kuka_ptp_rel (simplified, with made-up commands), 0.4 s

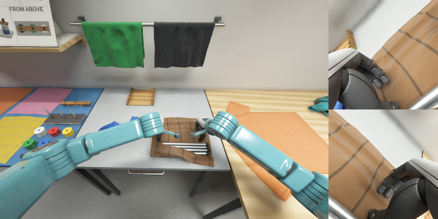R joints 44 33 -48 112 20 -85 52, 521 -166 780, -4 0 -100, 100 -1 -4, 32, tips 15 25 124, 21 71 125, 4 73 125. L joints 62 16 -73 99 21 -88 71, 522 23 778, -4 0 -100, -100 1 4, 35, tips 15 -22 124, 21 -71 125, 4 -73 125. Torso joints 233. Base. Head 0 45. Camera 180 0 1290, 71 0 -71, 0 -100 0

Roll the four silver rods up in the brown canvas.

R: PTP_REL {A1 0.54, A2 -0.51, A3 0.22, A4 -1.29, A5 1.77, A6 -0.86, A7 -0.79}
R: GRIP(34.3)
R: SET_thumb({thumb_x -0.2, thumb_y -1.0, thumb_z -0.3})
R: SET_index({index_x 0.0, index_y 0.1, index_z -0.2})
R: SET_middle({middle_x 0.0, middle_y -0.7, middle_z 0.0})
L: PTP_REL {A1 0.28, A2 -0.69, A3 0.62, A4 -1.41, A5 2.14, A6 -0.59, A7 -1.11}
L: GRIP(29.2)
L: SET_thumb({thumb_x -0.2, thumb_y -5.0, thumb_z -1.2})
L: SET_index({index_x 0.0, index_y 3.4, index_z -0.2})
L: SET_middle({middle_x 0.0, middle_y 0.8, middle_z 0.0})
